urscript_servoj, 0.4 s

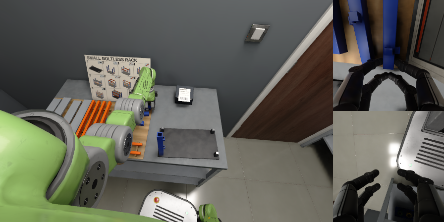R joints -20 -15 -1 49 151 45 94, 158 -220 517, -1 -21 -98, -31 93 -19, 40, tips 18 -28 147, 18 28 147, -18 28 147, -18 -28 147. L joints 13 43 11 28 146 107 -31, 605 319 848, -12 -4 -99, 95 28 -12, 19, tips 18 18 146, 18 -17 146, -18 -5 146, -18 5 146. Torso joints 786. Base. Head 20 55. Camera 101 25 1622, 54 20 -82, 34 -94 0
servoj([-0.3519, -0.2542, -0.0181, 0.8512, 2.6281, 0.7939, 1.6486]) # right
rq_move(175) # right
set_thumb([0.018, -0.028, 0.147]) # right
set_index([0.018, 0.028, 0.147]) # right
set_middle([-0.018, 0.028, 0.147]) # right
set_ring([-0.018, -0.028, 0.147]) # right
servoj([0.2327, 0.7527, 0.1846, 0.4853, 2.5552, 1.8733, -0.5475]) # left
rq_move(216) # left
set_thumb([0.018, 0.018, 0.146]) # left
set_index([0.018, -0.017, 0.146]) # left
set_middle([-0.018, -0.005, 0.146]) # left
set_ring([-0.018, 0.005, 0.146]) # left
set_torso([0.786])
set_base([0.000, 0.000, 0.0000])
set_head([0.3479, 0.9582])

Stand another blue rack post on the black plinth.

servoj([-0.3524, -0.2552, -0.0181, 0.8521, 2.6280, 0.7932, 1.6496]) # right
servoj([0.2420, 0.5272, 0.4008, 0.6685, 2.5020, 2.0047, -0.6226]) # left
rq_move(249) # left
set_thumb([0.018, -0.006, 0.135]) # left
set_index([0.018, 0.015, 0.129]) # left
set_middle([-0.018, 0.028, 0.124]) # left
set_ring([-0.018, -0.028, 0.124]) # left
set_base([0.000, 0.000, -0.0001])
